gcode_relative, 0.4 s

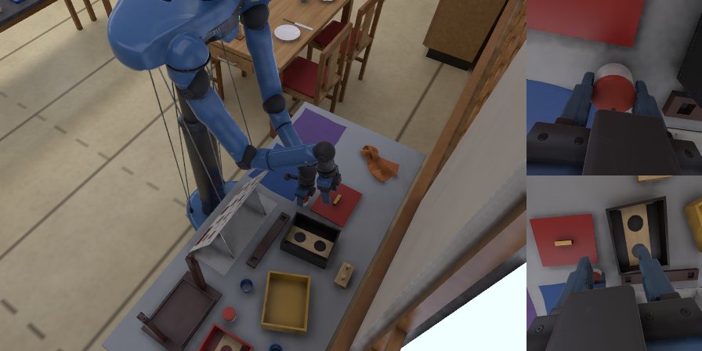R 591 -161 316, 25 -3 -97, -2 -100 3, 59. L 463 -61 43, 0 0 -100, -12 -99 0, 50. Base. Camera 710 -964 1531, -26 52 -82, 89 45 0

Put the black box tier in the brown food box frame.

T1 G91 G1 X-7.3 Y2.6 Z-41.3 A0.8 B6.8 C0.0 S46.0
T2 G91 G1 X1.8 Y5.5 Z43.5 A0.0 B0.0 C0.0 S44.2
